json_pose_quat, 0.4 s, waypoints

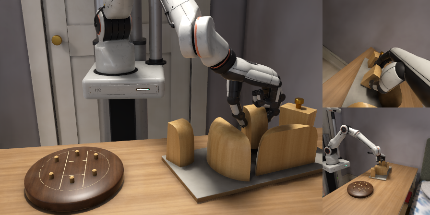R 534 414 108, -11 18 -98, -25 95 20, 43, tips 21 33 176, 33 97 178, 9 98 178, -14 58 84, -30 58 76. Camera 1398 149 449, -94 2 -34, 2 100 -1
{"arm": {"position": [0.534, 0.414, 0.108], "rotation": [0.044, 0.133, -0.985, -0.098], "gripper": 0.043, "thumb": [0.021, 0.033, 0.176], "index": [0.033, 0.097, 0.178], "middle": [0.009, 0.098, 0.178], "ring": [-0.014, 0.058, 0.084], "little": [-0.030, 0.058, 0.076]}}

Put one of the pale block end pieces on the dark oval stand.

{"arm": {"position": [0.535, 0.413, 0.121], "gripper": 0.028, "thumb": [0.023, 0.062, 0.169], "index": [0.033, 0.083, 0.175], "middle": [0.009, 0.084, 0.173], "ring": [-0.015, 0.059, 0.080], "little": [-0.030, 0.059, 0.073]}}
